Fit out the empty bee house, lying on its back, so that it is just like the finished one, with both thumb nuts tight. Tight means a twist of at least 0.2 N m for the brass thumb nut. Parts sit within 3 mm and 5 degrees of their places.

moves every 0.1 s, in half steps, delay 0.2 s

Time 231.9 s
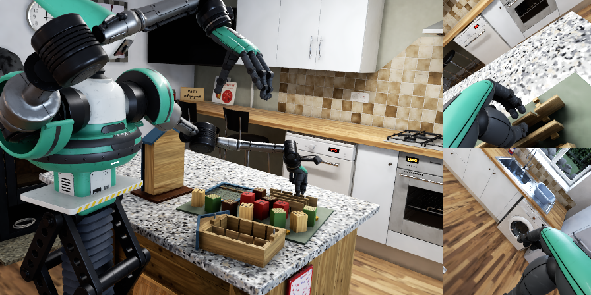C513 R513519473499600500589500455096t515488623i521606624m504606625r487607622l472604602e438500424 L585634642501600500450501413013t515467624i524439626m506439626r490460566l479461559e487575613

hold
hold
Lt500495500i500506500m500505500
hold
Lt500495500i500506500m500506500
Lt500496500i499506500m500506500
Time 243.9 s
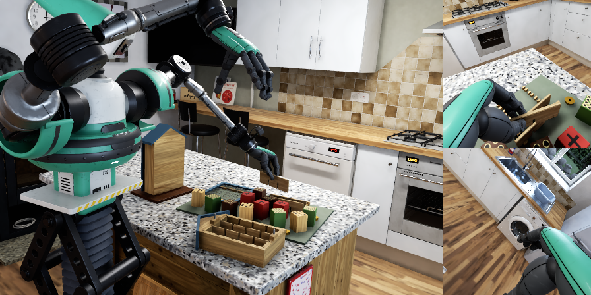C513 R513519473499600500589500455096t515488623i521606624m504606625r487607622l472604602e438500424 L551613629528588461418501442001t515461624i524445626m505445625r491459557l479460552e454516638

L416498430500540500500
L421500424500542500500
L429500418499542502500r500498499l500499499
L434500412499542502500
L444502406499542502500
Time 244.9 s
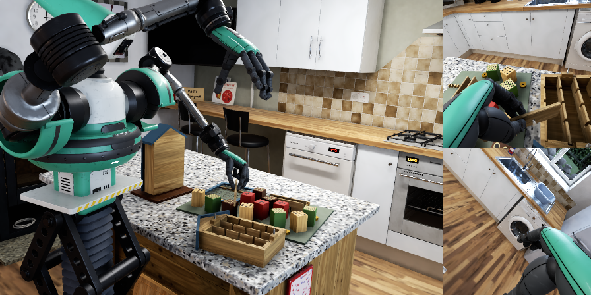C513 R513519473499600500589500455096t515488623i521606624m504606625r487607622l472604602e438500424 L516612584494588453401500512001t515461624i524445626m505445625r490457556l478458551e442511637

L491510395500538500500
L496522403500536500500
L499536428500530500500
L501542458500522500500
L501528485500512500500
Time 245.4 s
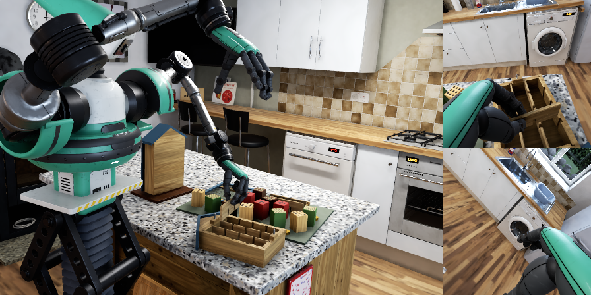C513 R513519473499600500589500455096t515488623i521606624m504606625r487607622l472604602e438500424 L513617559479588457410500544001t515461624i524445626m505445625r490457556l478458551e463516636

L499508497
hold
hold
L499504502500498500500
L498510504502496501500
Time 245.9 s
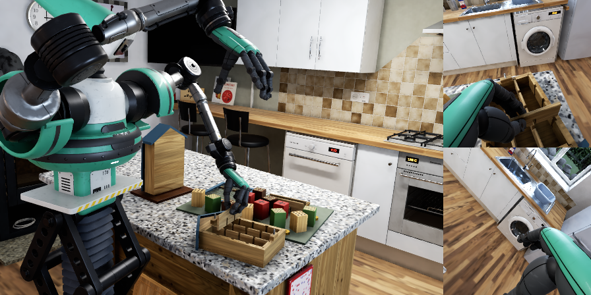C513 R513518473500600500589500455096t515488623i521606624m504606625r487607622l472604602e438500424 L513620557477588459413500549001t515461624i524445626m505445625r490457556l478458551e467519636

L499516502
L499520502
L500526500
L500528500
L500530500
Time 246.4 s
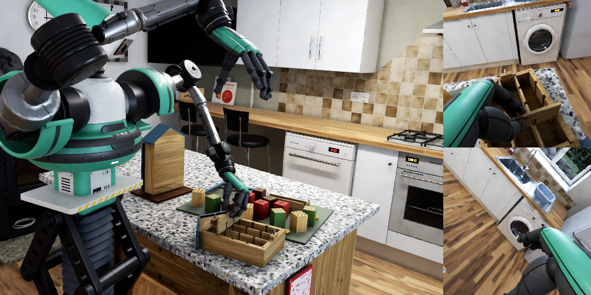C513 R513519473499600500589500455096t515488623i521606624m504606625r487607622l472604602e438500424 L513625557477588459412499547001t515461624i524445626m505445625r490457556l478458551e468523636

L500528500
L500530500
L499530502
L498526499
L500522500
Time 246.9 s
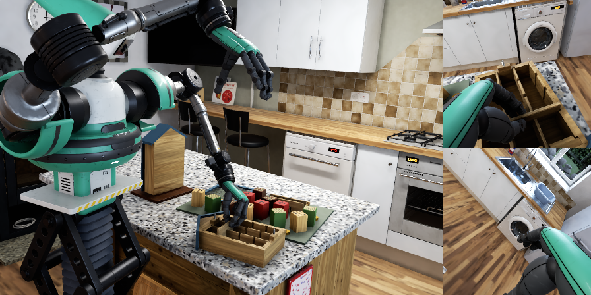C513 R513519473499600500589500455096t515488623i521606624m504606625r487607622l472604602e438500424 L513633557477588459412499547001t515461624i524445626m505445625r490457556l478458551e469531637

hold
L500504500
L499502502502500501500
hold
L500500500
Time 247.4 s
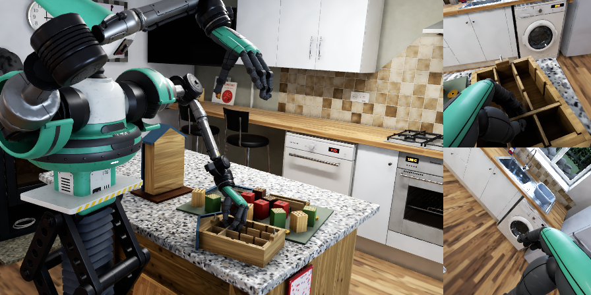C513 R513519473499600500589500455096t515488623i521606624m504606625r487607622l472604602e438500424 L513636557477588459412499548001t515461624i524445626m505445625r490457556l478458551e470534637

hold
hold
Lt502487496i498509497m500506498
L500498500t501496499i499503499m500502499
L500496500t500501500i500499500m500499500
L500490500500498500500t500501500i500499500
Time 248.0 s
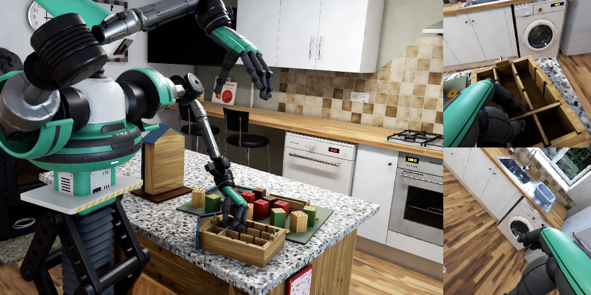C513 R513519473499600500589500455096t515488623i521606624m504606625r487607622l472604602e438500424 L513636557477588459412499548002t515461625i523445626m506444625r490457556l478458551e470533637

L502468501500494500500t500501500i500498500m500498500
L507444504500486500500t500502500i500498500m500498500
L529436510502476501500t500504500i500495500m500496500r500501501l500501501
L556438514504468502500m500498500r500501502e503442488
L574454521505462503500m500498500r500502506l501502505e517454484
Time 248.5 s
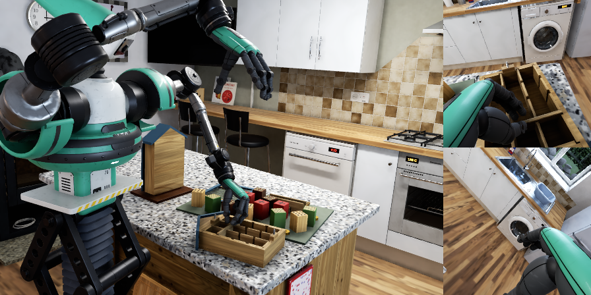C513 R513519473499600500589500455096t515488623i521606624m504606625r487607622l472604602e438500424 L516626558481589458408499538009t515465625i523441626m506441625r490457556l478458551e467525637

L584470528505462503500r500501504l501501503e521472484
L590480535504462500500i500500499r500501506l501501506e522486486
L587488540504462500500r500501505
L582494547504462500500l500501504
L579496552504462500500
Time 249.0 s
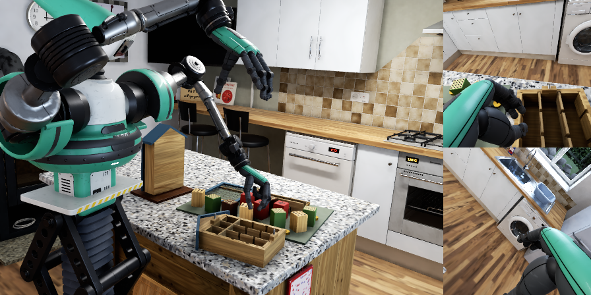C513 R513519473499600500589500455096t515488623i521606624m504606625r487607622l472604602e438500424 L538619566494591458400496505013t515467625i523439625m506439625r490460564l479460558e473518633

L574498558504460500500r500500501
L569500565506460501500
L563500571506462501500
L557498575506462501500
L549498582506462501500
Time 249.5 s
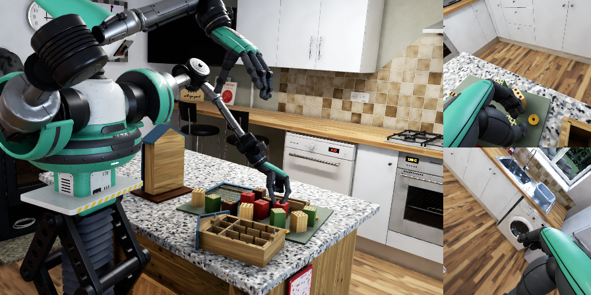C513 R513519473499600500589500455096t515488623i521606624m504606625r487607622l472604602e438500424 L558618582507592462405495470013t515467625i523439625m506439625r490460566l478461560e477520632

L541498585506462501500
L535500588504462500500
L527500591506462501500
L519500594506462501500
L514500594506462501500
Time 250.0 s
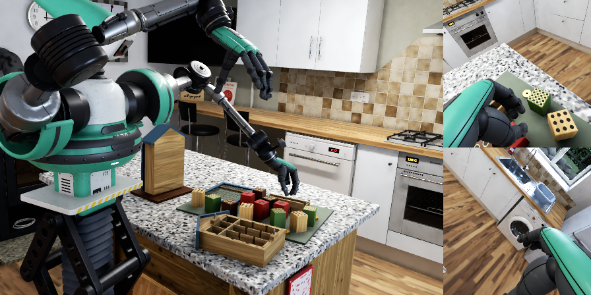C513 R513519473499600500589500455096t515488623i521606624m504606625r487607622l472604602e438500424 L569618606518594471421496439013t515467625i523439625m506439625r490460566l478461560e477522632

L508504593506462501500
L504512587506464501500
L502524565504470500500
L499532542504476502500
L499524520502486501500
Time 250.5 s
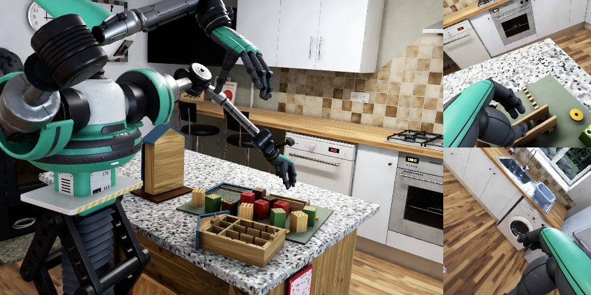C513 R513519473499600500589500455096t515488623i521606624m504606625r487607622l472604602e438500424 L571621629525595482445499416013t515467625i523439625m506439625r490460566l478461560e478526632

hold
hold
hold
hold
L500518500
